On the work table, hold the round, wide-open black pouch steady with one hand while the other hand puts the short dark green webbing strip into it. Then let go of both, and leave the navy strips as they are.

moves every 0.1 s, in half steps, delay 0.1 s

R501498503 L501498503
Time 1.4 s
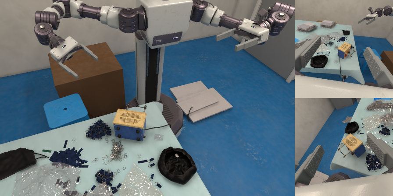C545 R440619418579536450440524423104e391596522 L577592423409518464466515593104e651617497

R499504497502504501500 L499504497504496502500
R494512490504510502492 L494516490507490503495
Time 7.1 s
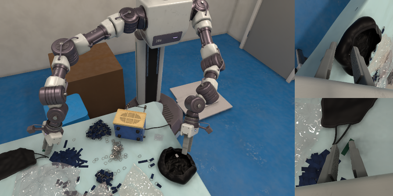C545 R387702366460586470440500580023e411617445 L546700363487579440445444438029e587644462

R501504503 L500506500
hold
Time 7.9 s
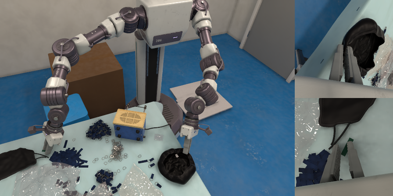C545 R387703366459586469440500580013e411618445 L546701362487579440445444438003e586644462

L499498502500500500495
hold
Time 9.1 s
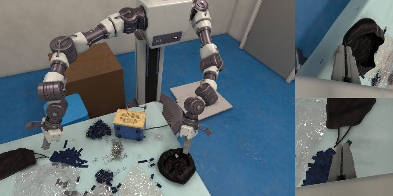C545 R389692366459586469440500580001e409614446 L546701362487579440445444438002e586644462

R517468501
R509484500
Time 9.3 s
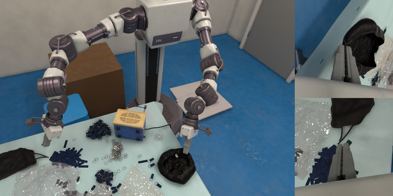C545 R391689366459586469440500580001e409613446 L546701362487579440445444438002e586644462

hold
hold
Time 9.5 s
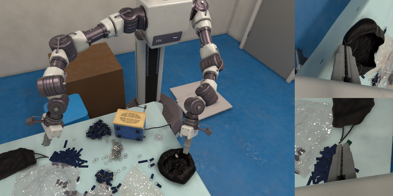C545 R391688366459586469440500580001e409613446 L546701362487579440445444438002e586644462

hold
R520494500500492500500
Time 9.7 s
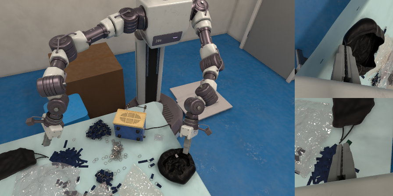C545 R391688366459586469440500580001e409613446 L546701362487579440445444438002e586644462

R541490497500484500500
R565486493500474500500
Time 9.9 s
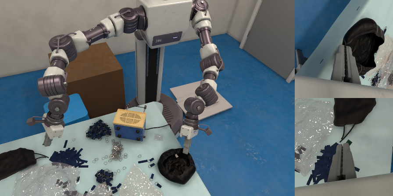C545 R393688365460586468437500578001e409613446 L546701362487579440445444438002e586644462

R585482489500466500500
R599480487500460500500
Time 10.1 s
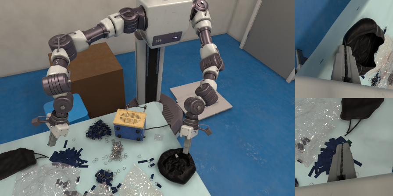C545 R400687364464586464430500571001e409612446 L546701362487579440445444438002e586644462

R606478486500460500500
R608478487500460500500
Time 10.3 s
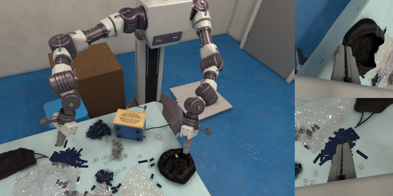C545 R410685363469586460421500561001e409612446 L546701362487579440445444438002e586644462

R611478486500460500500
R610480488501460498500
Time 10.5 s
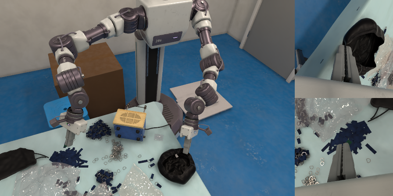C545 R421683361474586456413500549001e410612445 L546701362487579440445444438002e586644462

R610482488501460498500e524496474
R610482488499460497500
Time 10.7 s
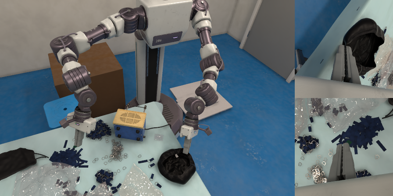C545 R432681360481586453407500537001e412612443 L546701362487579440445444438002e586644462

R607484489498460499500
R604486492500460500500
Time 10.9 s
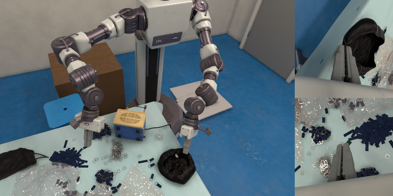C545 R443679358488586450403500524001e414612441 L546701362487579440445444438002e586644462

R604486492500460500500
R602486491500460500500
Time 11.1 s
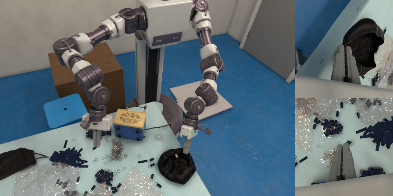C545 R453678357495586449401500510001e416612438 L546701362487579440445444438002e586644462

R599488492500460500500
R596490493500460500500
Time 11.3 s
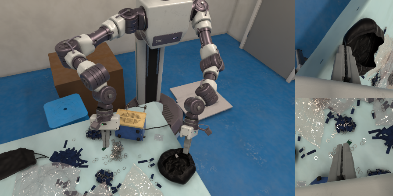C545 R465677356503586449400500493001e421613434 L546701362487579440445444438002e586644462

R594490494501460498500
R593492495501460498500
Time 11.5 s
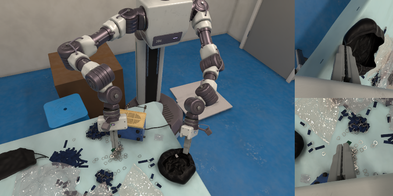C545 R472677355508586450401500483001e422613433 L546701362487579440445444438002e586644462

R590494496498460499500
R588496497498462499500
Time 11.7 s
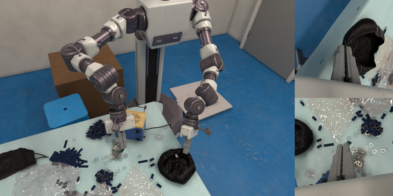C545 R481676354516586452405500469001e426613430 L546701362487579440445444438002e586644462

R586496496500460500500
R590496496500460500500
